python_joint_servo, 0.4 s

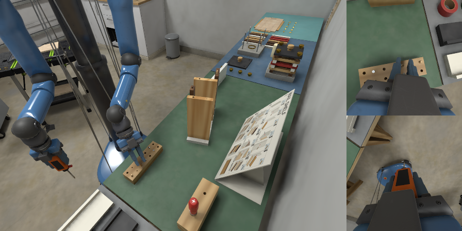R joints 8 -8 104 0 -96 0, 381 -259 904, 0 0 -100, -14 -99 0, 46. L joints -30 3 82 -26 -59 49, 522 53 883, 57 10 -82, 17 -99 0, 20. Torso joints 832. Base. Camera 983 44 1557, -66 27 -70, 43 90 -7
right.servo_j([0.143, -0.144, 1.820, -0.001, -1.679, -0.002])
right.gripper.move(0.046)
left.servo_j([-0.528, 0.045, 1.425, -0.447, -1.024, 0.848])
left.gripper.move(0.020)
torso.move(0.832)
base.move(0.000, 0.000, 0.000)

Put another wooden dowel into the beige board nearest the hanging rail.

right.servo_j([0.143, -0.145, 1.824, -0.001, -1.681, -0.002])
right.gripper.move(0.037)
left.servo_j([-0.529, 0.063, 1.325, -0.472, -0.951, 0.892])
